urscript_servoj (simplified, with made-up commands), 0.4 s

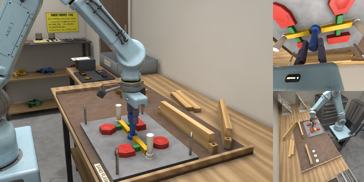R joints 21 22 7 117 -16 47 -24, 473 -116 96, 0 0 -100, 0 100 0, 28. Torso joints 457. Base. Camera 162 -840 445, 39 86 -32, 91 -41 1
servoj([0.3629, 0.3908, 0.1135, 2.0451, -0.2870, 0.8230, -0.4205])
rq_move(155)
set_torso([0.457])
set_base([0.000, 0.000, 0.0000])

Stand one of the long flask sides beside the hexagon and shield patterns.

servoj([0.3515, 0.3618, 0.1086, 1.9862, -0.3038, 0.9280, -0.4211])
